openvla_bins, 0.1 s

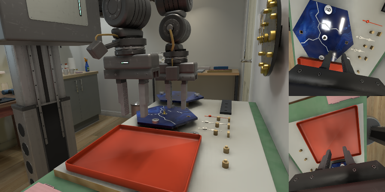R -22 32 399, 6 97 22, -90 -5 42, 37. L 95 24 528, 5 98 21, 90 4 -43, 30. Base. Camera 234, -5 -97 -22

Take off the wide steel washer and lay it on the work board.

128 128 128 128 128 128 85 122 129 140 128 128 128 70 128 128 128
